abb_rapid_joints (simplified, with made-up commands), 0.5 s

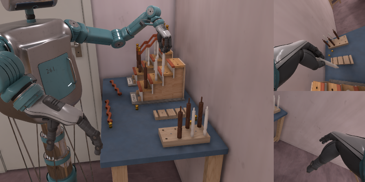R joints 63 57 -26 76 71 -82 -11, 548 -459 1257, 5 3 -100, 96 26 6, 96, tips 15 -12 123, 21 106 124, 4 106 125. L joints 52 56 -11 84 74 -94 -23, 497 441 1244, 0 1 -100, -86 50 0, 7, tips 16 -34 124, 24 -55 125, 7 -56 125. Torso joints 472. Base. Camera 863 -806 1597, -36 83 -42, 92 38 -4
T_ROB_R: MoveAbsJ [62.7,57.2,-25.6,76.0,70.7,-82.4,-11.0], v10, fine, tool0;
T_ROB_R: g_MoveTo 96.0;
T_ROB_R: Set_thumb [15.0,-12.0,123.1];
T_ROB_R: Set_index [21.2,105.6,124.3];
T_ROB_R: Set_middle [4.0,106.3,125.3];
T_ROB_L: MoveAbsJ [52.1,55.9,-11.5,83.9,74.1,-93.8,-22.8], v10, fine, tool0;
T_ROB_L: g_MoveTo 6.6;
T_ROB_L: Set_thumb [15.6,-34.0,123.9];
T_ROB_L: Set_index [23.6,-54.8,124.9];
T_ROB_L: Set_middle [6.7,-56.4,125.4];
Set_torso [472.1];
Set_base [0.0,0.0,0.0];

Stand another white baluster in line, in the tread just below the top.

T_ROB_R: MoveAbsJ [62.7,57.2,-25.7,76.0,70.7,-82.4,-11.0], v10, fine, tool0;
T_ROB_L: MoveAbsJ [57.2,60.7,-10.1,65.7,74.4,-94.7,-37.1], v300, fine, tool0;
T_ROB_L: g_MoveTo 0.0;
T_ROB_L: Set_thumb [15.6,-46.5,119.9];
T_ROB_L: Set_index [22.6,-48.7,122.9];
T_ROB_L: Set_middle [5.6,-48.9,121.4];
Set_base [-0.1,0.2,0.0];
